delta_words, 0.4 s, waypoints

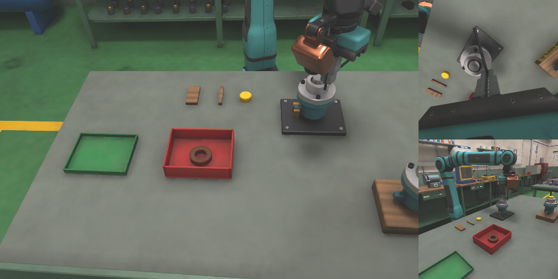R 219 505 644, -1 100 -1, 69 0 -73, 4. Camera 662, -5 73 68, 100 7 0

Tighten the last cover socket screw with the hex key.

R right 23 up 3 away 17 ccw 60 close 4
